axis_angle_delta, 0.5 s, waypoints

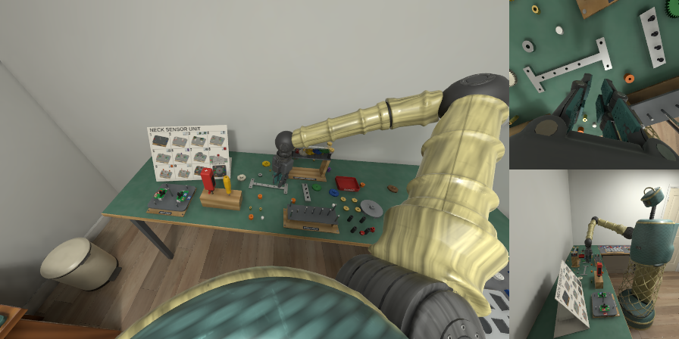R 587 -380 104, 0 1 -100, -95 -31 0, 19. Base. Head -24 44. Camera 125 -35 725, 66 -30 -69, -41 -91 0

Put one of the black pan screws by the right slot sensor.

position: -9.3 -9.0 -1.2; rotation: 0.00 0.05 1.00 10.3
base: 0.0 0.0 0.0
